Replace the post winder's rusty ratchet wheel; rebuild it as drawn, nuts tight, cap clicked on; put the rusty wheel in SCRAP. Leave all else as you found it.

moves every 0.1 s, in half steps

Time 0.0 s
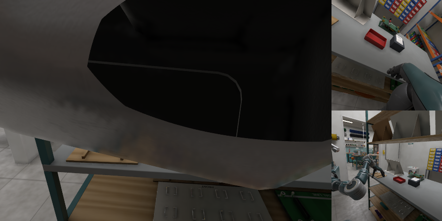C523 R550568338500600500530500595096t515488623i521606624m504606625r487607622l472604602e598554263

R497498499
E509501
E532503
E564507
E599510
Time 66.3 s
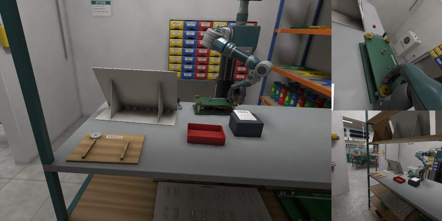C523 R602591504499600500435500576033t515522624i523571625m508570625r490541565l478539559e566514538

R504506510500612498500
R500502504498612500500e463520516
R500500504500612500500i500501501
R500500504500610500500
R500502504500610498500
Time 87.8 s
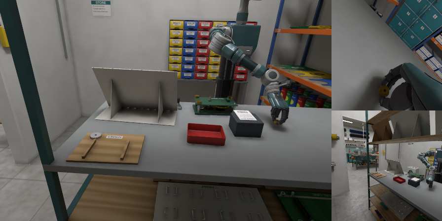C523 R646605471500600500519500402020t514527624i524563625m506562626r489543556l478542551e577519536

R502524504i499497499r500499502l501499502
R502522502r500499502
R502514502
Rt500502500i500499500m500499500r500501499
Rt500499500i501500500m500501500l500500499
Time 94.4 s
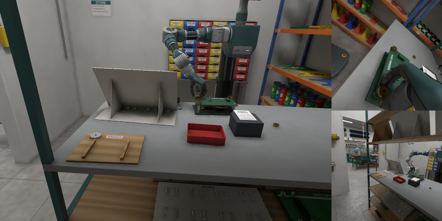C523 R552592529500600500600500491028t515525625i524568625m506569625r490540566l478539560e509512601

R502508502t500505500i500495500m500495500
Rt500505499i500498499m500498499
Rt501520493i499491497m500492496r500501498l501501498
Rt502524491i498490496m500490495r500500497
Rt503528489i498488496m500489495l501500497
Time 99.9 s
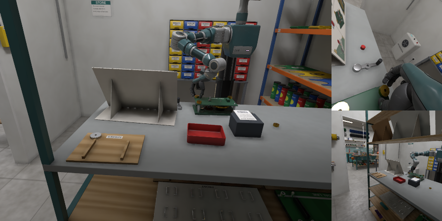C523 R552592529499600499440500580033t514523624i524571625m506571625r490541566l479540559e523518571

R504498502500612498500
R502500502500614498500e494506510
R500500502498614500500
R500498502498612500500
R502498504498612498500
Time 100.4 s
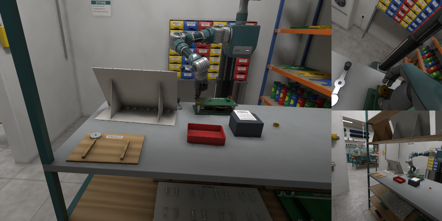C523 R552592529499600500537500593033t514523624i524571625m506571625r490540566l478539560e521519575

R502498502498612498500
R500498502498612498500
R500498502498612498500
R500500504498612500500
R502498502496612500500
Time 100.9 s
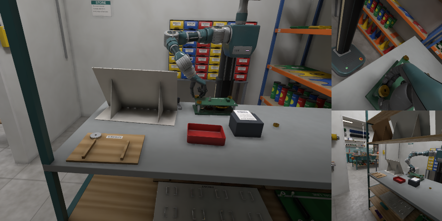C523 R552592529499600501598501518033t514523624i524571625m506571625r490540566l478539560e512517593

R502498502496614500500
R502498504496608500500t501504500i500496500m500496500
R502498504496596500500
R502498502496584500500t500504500m500496500
R504498502496556500500t500503500i500496500m500496500
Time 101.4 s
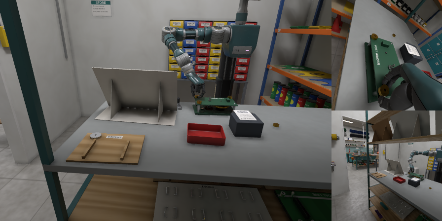C523 R552592529499600500577501436025t515527624i524567625m506567625r490540566l478539560e508511612

Rt500503500i500501500m500496500
Rt501510498i499496499m500496499r500500499l501501499
Rt503527490i498488496m499489495r500500497l501501498
Rt504536484i498482494m499484492l501500497
Rt503531487i498484495m499487494r500500497l501500497
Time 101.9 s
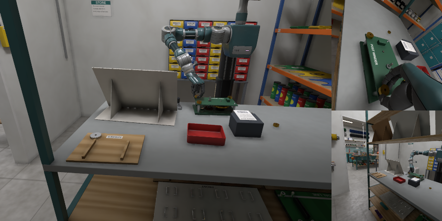C523 R552592529499600500574500433018t515531623i524565625m505563624r490540564l479539557e507510614

R504498500500484500500i498483495m500486494r500500497
R504498500502452500500t504531486r500500497l500500498
R504498500502426500500t503528488i498485495m500487495r500500497l500500498
R504498500500408500500t502522492i498489496m500491496r500500497l500500498
R506498502500394500500t502518494i498491497m500493497r500501497l500501498
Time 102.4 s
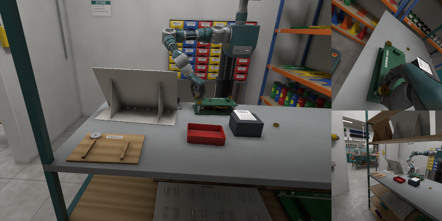C523 R552592529500600499598500483018t515531624i524565625m505563624r490540559l479539554e508514606

R506498502502386500500t501515495i498492498m501495498r500501497l500501498e522520409
R506500502502384502500t501512497i498494499m501496499l500501498
R504498502502382502500r500501498
R504500504502382502500t500514496i499493498l500501499
R504500504502384502500t500513496r500502499
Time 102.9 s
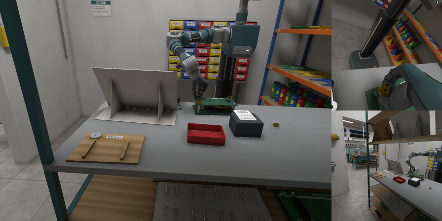C523 R552592529500600499565501576020t516529624i524565625m506563625r490541556l478541551e516519583

R504500504502384502500i499494498m500497499
R502500502502384502500
R502500502502384502500t499514495i499493498e526494457
R502500502502384504500t500517495i499491498m500494498
R502498502500382504500t500520493i499489497m500493497
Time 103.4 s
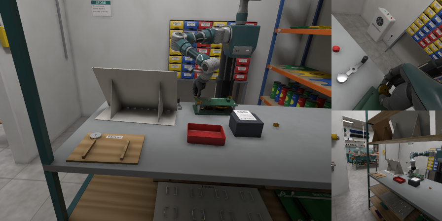C523 R552592529500600500467500595019t516530624i524565625m506563625r490542556l478541551e523519571

R502498502500382502500t500521493i498488497m500492497
R502500502500384502500t500519494r499501500
R502500502500384502500t500518494i498489497
R502498502500384502500t501517495i498491497m500493497e478484531
R502498500500384502500t500514496i498492497m500495498
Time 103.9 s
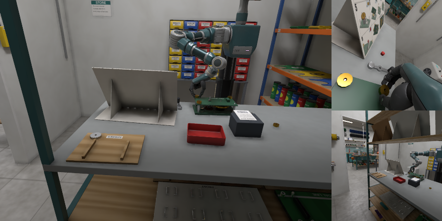C523 R552592529500600500402500519019t515530624i524565625m506564625r490543556l478541551e521516574

R502500500500384502500t500512496
R502498500500384500500i499493498
R502498502500386500500t502514496i499492498m500494498
R502498502498386500500t503518494i498491497m500492497
R502500502498384500500t504521493i498489497m500491497
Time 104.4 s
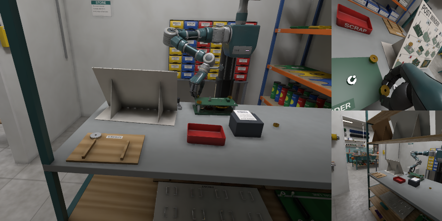C523 R552592529500600500434500425019t514530624i524564625m506564625r489543556l478541551e511513596

R504498502500388500500
R504500502500396500500m500492497
R504500500500408500500t502520494
R504500502498422500500t502518494i498490497m500493497
R504500502498434500500t502516495i498491497
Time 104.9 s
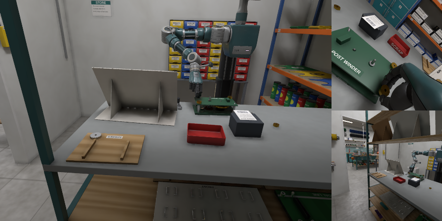C523 R552592529499600500511500401019t514530624i524564625m505564625r489543556l478541551e507511617

R502500500500438500500t502514496i499492498m501495498
R502498500500462500500t501507498i499496499m500497499
R504498500498500500500t500501500i500499500m500500501
R504498502500534500500t499500500i500501500m500501500
R504498502500554500500t500499500i500502500m500502500
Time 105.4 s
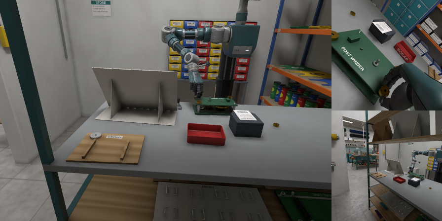C523 R552592529500600500517500402022t513528624i524566625m506565625r489543556l478541551e507511618

R504500502500564500500t501499500i500502500m500502500
R502500500498574500500t501498500i500503500m500502500
R502500500498588500500t502495500i500504500m500505500r500498503l500499501
R502498500500602500500r500499503l501498505
R502498498500610502500i500502500r500498507l500499504e519512391
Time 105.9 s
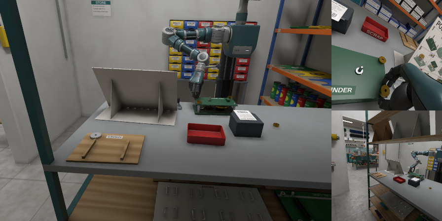C523 R552592529501600500444501417032t515523624i524570625m506571625r490542559l478540554e508513606

R502498500500614502500i500501500m501501500
R500496500500614502500i500501500r500500504l500500502
R502500502502614502500r500500502
R502498502502614502500r500500502l501500502e540512414
R502498502500614502500
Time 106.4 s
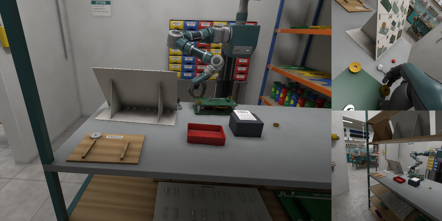C523 R552592529500600499400500504034t515522624i524571625m507571625r490541565l478540557e517516580

R502498502500614502500l501500502
R502500504502614500500r500499501e526506459
R502498502502614498500e520494469
R500496502500612500500l500499501
R502498502500612500500
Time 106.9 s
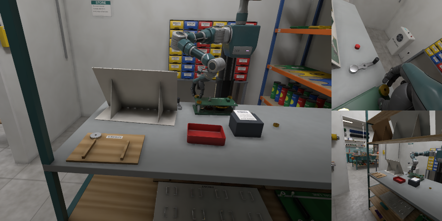C523 R552592529499600500451500587034t515522624i524571625m507571625r490540566l479539559e523518570

R500498504500612500500
R500498502500612498500
R500498502498612498500
R502498502498612500500
R502500504498612500500
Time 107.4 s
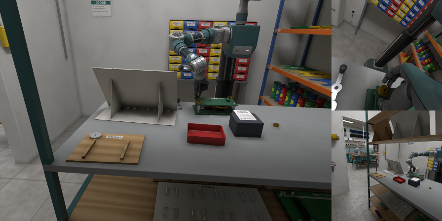C523 R552592529499600500548500588034t515522624i524571625m507571625r490540566l478539560e519520577

R500500504498612500500
R500498504498612500500
R500498502498612498500
R500498502496612498500
R500498502496612500500
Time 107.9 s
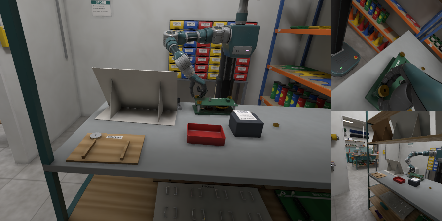C523 R552592529500600500600500505034t515522624i524571625m507571625r490540566l478539560e511517596

R502498504498610500500t500503500i500497500m500497500
R502498504498600500500t500504500i500495500m500495500
R502500504496592500500t500504500
R504500502496568500500t500504500i500495500m500495500
R506498502496534500500t500503500
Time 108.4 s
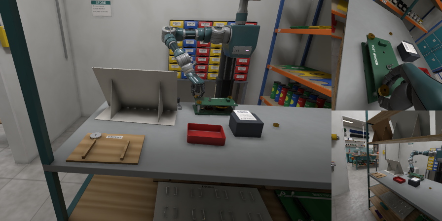C523 R552592529500600500575500434023t515527624i524566625m507565625r490540566l478539560e507511613

Rt500499500i500499500m499500500
Rt501514496i499494498m499494497r500501498l501501499
Rt502522493i498491497m499491496r500500497l501500497
Rt502516496i499493498m500494498l501501497
R504498502500494500500t503519494i499491497m500493497r500500497
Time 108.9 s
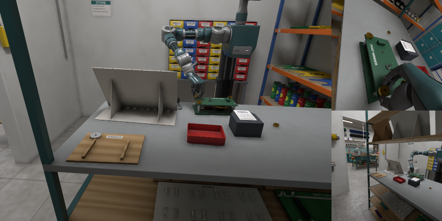C523 R552592529500600500574500433019t514529624i524564625m506563624r490540563l479540557e507510614

R504498502502464502500t503521493i499489497m500491497r500500497l501500498
R504498502502432502500t503520494i498490497m500492497l500500498
R504498502502410500500i498488497m500491497r500500497l500500498
R504498502502396500500t502519494i498489497l500500498e514526421
R504500504500388500500t501517495i499490497m500493497r500501497l500501498
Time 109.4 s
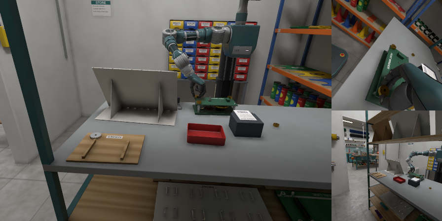C523 R552592529500600500600500497019t515529624i524564625m506562624r490540560l479540554e509515603

R504500504500384500500t501516496i499492498m500494498l500501498
R504500504502384500500t500513496i499493498m500495498r500501498l500501498e532520409
R502500504502384502500t500512497i499494499m500497499r500501498
R502500504502384504500t500509498i499496499m500498500l500501499
R502500504502384504500t500508498r500501499
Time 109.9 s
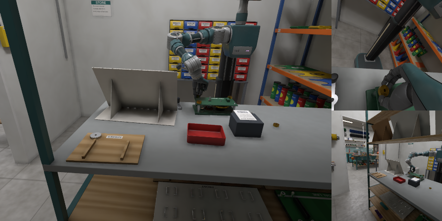C523 R552592529500600499553500585020t515528624i524564626m506562625r490541557l478541551e517519581

R502500502502384502500t500507499i500497499m500499500r500502499
R502500502500384502500t500505499r500501500
R502500502500384502500t499504499i500498499m500500499r500500501l501499501
R502500502500384504500t499503499r500499502l501499502e513486479
R502500500500384504500r500499503l501499503e509470482
